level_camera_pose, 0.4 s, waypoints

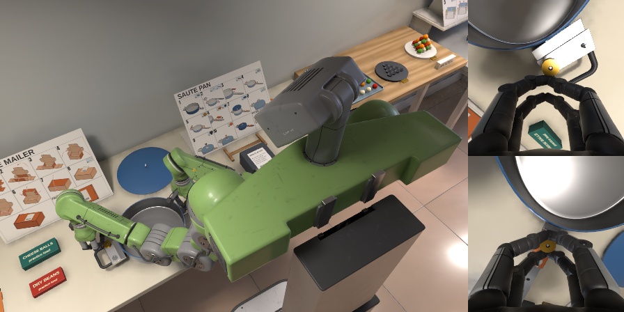R -214 1156 734, 0 100 0, -86 0 50, 0, tips 19 -2 140, 18 5 143, -18 5 147, -18 -4 145. L -526 1158 578, -1 100 -1, 4 -1 -100, 0, tips 17 5 141, 18 -2 139, -18 -5 145, -18 4 145. Base. Camera 2041, -3 77 64, 100 3 0
R447789434500600500414500550000t500500500i500500500m500500500r500500500 L369789394499600499504499400000t500500500i500500500m500500500r500500500 B500500500

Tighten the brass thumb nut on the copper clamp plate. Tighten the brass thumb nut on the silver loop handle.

R447789434500600500413500550033t500478507i500522503m500520500r500480502 L369790394499600499504499400016t501516505i500482507m500487500r500514500
